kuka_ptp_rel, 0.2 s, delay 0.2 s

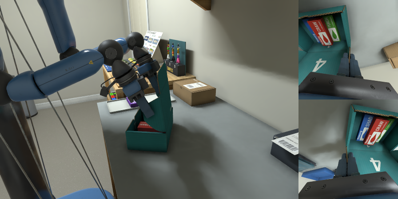R joints -19 -3 111 -6 -82 7, 493 -97 159, 44 5 -90, -18 98 -4, 6. L joints -9 1 107 6 -82 -17, 522 124 159, 41 -16 -90, 43 90 3, 6. Torso joints 816. Base. Camera 558 -698 449, -9 92 -38, 100 7 -6

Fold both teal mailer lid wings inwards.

R: PTP_REL {A1 -2.97, A2 0.42, A3 -0.92, A4 -4.27, A5 -0.37, A6 10.59}
R: GRIP(0.3)
L: PTP_REL {A1 -2.68, A2 -0.60, A3 0.30, A4 -3.93, A5 0.93, A6 10.67}
L: GRIP(0.2)
